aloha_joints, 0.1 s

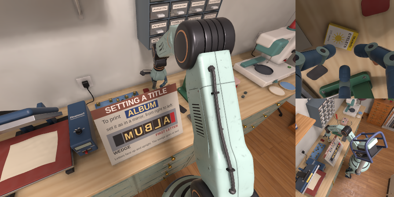R joints 13 36 86 0 46 38, 579 -140 1007, 12 -5 -99, 63 -77 12, 31, tips 0 -23 147, 21 12 146, -21 12 146. Torso joints 318. Base. Head -25 47. Camera 40 176 1570, 61 -29 -74, -42 -91 0
[0.229, 0.625, 1.505, -0.005, 0.810, 0.656, 0.22, 0.000, -0.023, 0.147, 0.021, 0.012, 0.146, -0.021, 0.012, 0.146, 0.318, 0.000, 0.000, 0.000, -0.438, 0.829]

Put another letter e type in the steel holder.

[0.107, 0.678, 1.506, -0.092, 0.748, 1.074, 0.22, 0.000, -0.023, 0.147, 0.020, 0.012, 0.146, -0.021, 0.012, 0.146, 0.318, 0.000, 0.000, 0.000, -0.438, 0.828]
